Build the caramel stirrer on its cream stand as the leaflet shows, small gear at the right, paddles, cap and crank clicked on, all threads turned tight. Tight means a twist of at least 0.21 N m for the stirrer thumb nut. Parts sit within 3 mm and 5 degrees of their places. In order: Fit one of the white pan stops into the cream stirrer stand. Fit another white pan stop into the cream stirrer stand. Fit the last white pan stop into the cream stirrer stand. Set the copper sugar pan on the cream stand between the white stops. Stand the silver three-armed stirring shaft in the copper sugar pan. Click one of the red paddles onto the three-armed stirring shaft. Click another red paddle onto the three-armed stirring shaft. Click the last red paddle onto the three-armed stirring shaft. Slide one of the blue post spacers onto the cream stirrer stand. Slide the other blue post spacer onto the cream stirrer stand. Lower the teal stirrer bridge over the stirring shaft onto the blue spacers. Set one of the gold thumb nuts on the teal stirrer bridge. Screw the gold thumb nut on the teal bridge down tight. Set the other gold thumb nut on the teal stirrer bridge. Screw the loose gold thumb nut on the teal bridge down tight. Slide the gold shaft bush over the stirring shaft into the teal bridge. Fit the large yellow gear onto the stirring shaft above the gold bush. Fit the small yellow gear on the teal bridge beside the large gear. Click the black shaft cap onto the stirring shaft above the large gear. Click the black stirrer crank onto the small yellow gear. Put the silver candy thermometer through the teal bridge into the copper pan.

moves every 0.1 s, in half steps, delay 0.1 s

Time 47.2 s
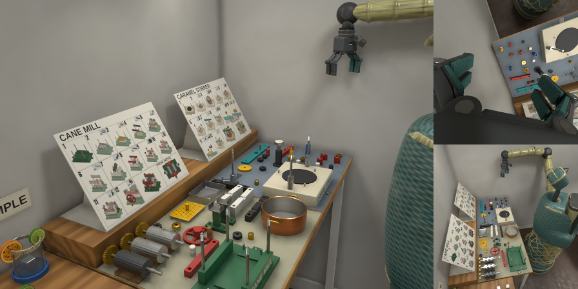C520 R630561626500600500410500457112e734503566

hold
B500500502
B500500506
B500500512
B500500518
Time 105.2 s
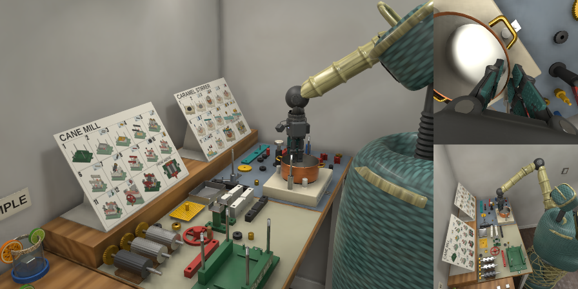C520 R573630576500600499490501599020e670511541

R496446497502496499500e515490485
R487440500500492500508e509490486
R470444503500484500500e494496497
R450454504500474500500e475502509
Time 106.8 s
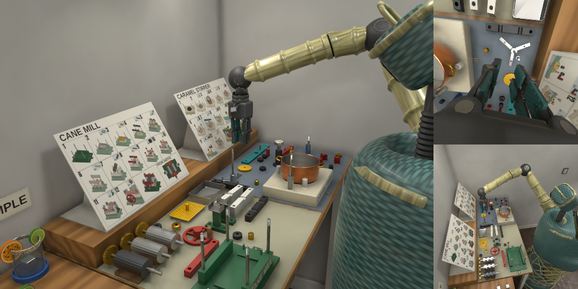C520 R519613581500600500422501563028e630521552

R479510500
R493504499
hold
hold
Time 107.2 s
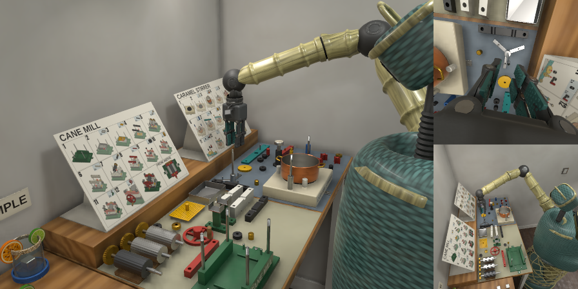C520 R516615581500600500422500563028e627522552

hold
hold
R502498499
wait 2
R500502500
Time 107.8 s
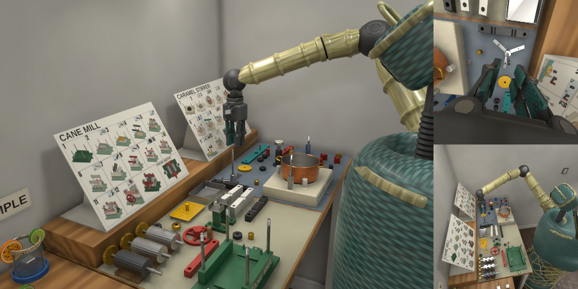C520 R517615581500600500422500563028e628522552

R498516501
R497532499
R496548497e491518512
R497554499500498500500e490522515
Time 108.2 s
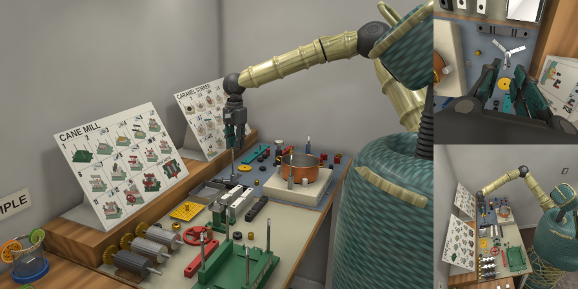C520 R516621581500600500422500563028e626524553

R500548500e491518512
R500536500e493512508
R500518500e497506504
Re499502503
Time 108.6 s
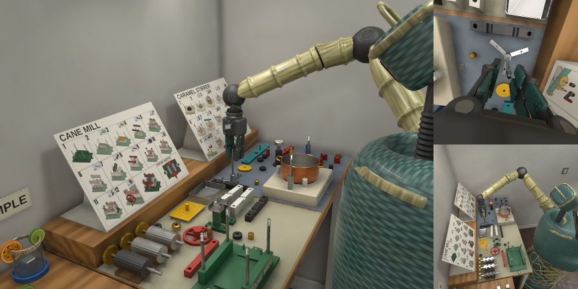C520 R516629581500600500422500562028e625527555

hold
R501500497500500500472
hold
R500498500
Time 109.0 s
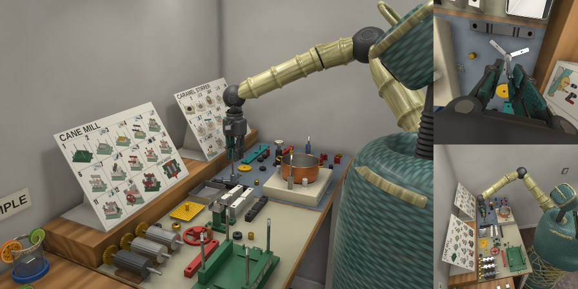C520 R516629581500600500422500562007e625527555

hold
R500496500
R499478498
R501456497500502500500
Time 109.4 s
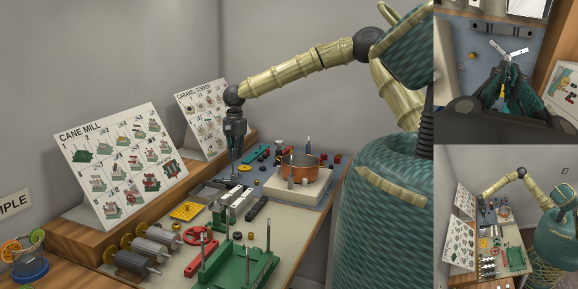C520 R516628581500600500422500562006e625526555

R505432497500508500500e518476483
R512418496500512500500e525470480
R519418494500514500500e531466477
R527422490500512500500e537464476
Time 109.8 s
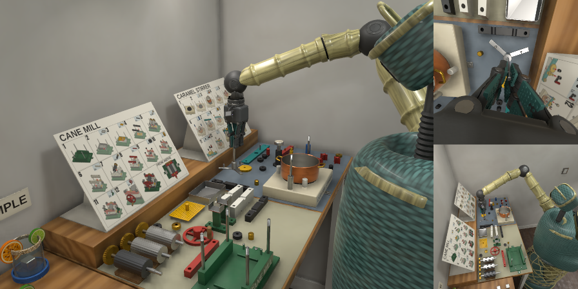C520 R519612580500600500427500568006e630520550

R538432486500512500500e544468476
R547444486500512500500e551470477
R557456483499512498500e557472479
R564462479499514498500e564474479
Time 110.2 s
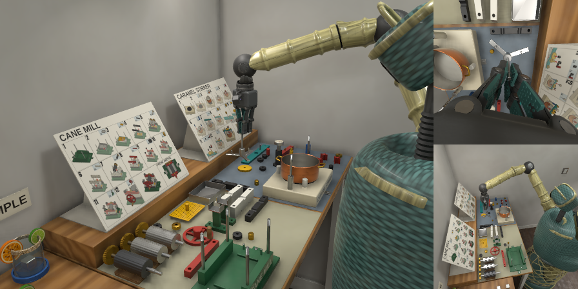C520 R529599577500600500433500574006e641513545

R574474476500514500500
R584482475500514500500
R591490471499516498500e587484476
R595496469499516498500e592490477
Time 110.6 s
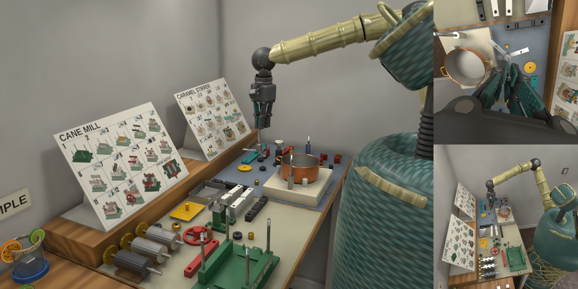C520 R544595573499600501441499581006e654509541

R599500469499516498500e597494473
R599502469497516499500e596496471
R596504471497516499500e590500469
R586508474499516498500e582504471
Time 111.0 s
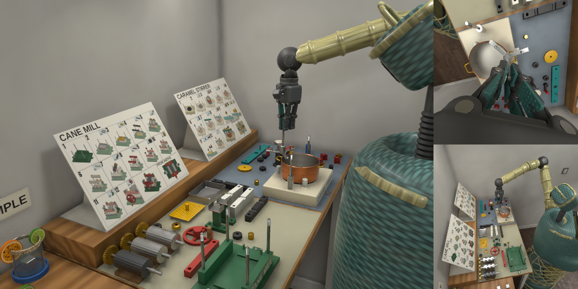C520 R568596565499600500452500588006e680507533

R566514478e563510482
R543516486
R519512494
R505504497
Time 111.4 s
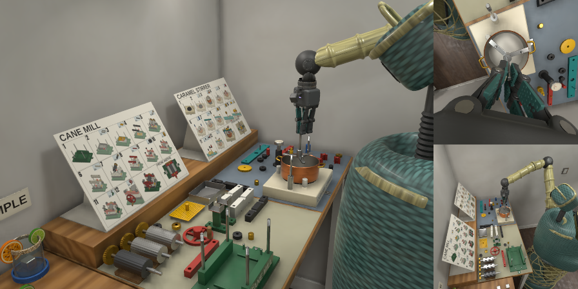C520 R578599562500600500456500590006e690509530

hold
hold
R500518500
R500540500501502502500
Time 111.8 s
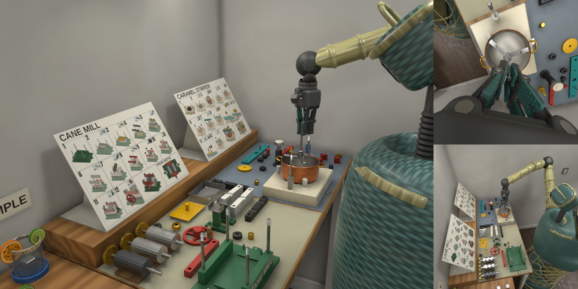C520 R579600562500600500456500590006e689509531

R500558500e491510516
R500564500502502499500e487512523
R500554500e485510519
R499538498500500500517e491506512
